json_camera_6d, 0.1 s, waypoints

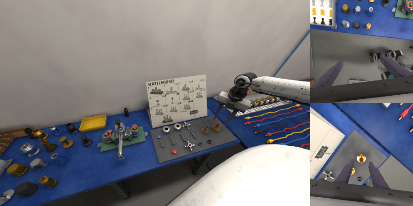R 391 100 612, 0 76 64, 73 44 -53, 51. L -436 229 131, 0 77 64, 87 -32 38, 128. Base. Head -30 40. Camera 571, 0 -77 -64
{"right": {"position": [0.391, 0.100, 0.612], "rotation": [0.688, -0.469, 0.554, 0.726, 0.442, -0.527], "gripper": 0.051}, "left": {"position": [-0.436, 0.229, 0.131], "rotation": [-0.499, -0.558, 0.663, 0.866, -0.322, 0.382], "gripper": 0.128}, "base": [0.000, 0.000, 0.000], "head": [-0.521, 0.699]}

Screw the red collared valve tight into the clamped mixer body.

{"right": {"position": [0.391, 0.123, 0.632], "rotation": [0.688, -0.469, 0.554, 0.726, 0.443, -0.527], "gripper": 0.051}, "left": {"position": [-0.436, 0.229, 0.131], "rotation": [-0.500, -0.558, 0.663, 0.866, -0.322, 0.382], "gripper": 0.128}, "base": [0.000, 0.000, 0.000], "head": [-0.519, 0.699]}
